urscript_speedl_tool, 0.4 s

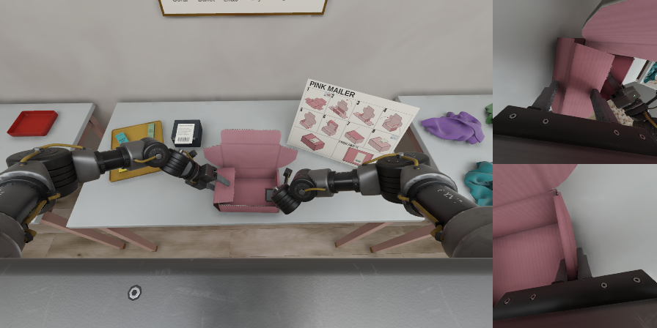R 125 805 351, 1 88 48, 100 0 -2, 10. L -102 744 355, 61 79 -1, 79 -61 -2, 62. Base. Head 0 59. Camera 830, 0 86 52, 100 0 0

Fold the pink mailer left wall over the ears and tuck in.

speedl(in_tool([0.000, 0.000, 0.000, 0.00, 0.00, 0.00]), a=5) # right
rq_move(235) # right
speedl(in_tool([0.001, 0.013, 0.028, 0.69, 0.54, 0.09]), a=5) # left
rq_move(134) # left
set_base([0.000, 0.000, 0.000])
set_head([0.00, 0.00])
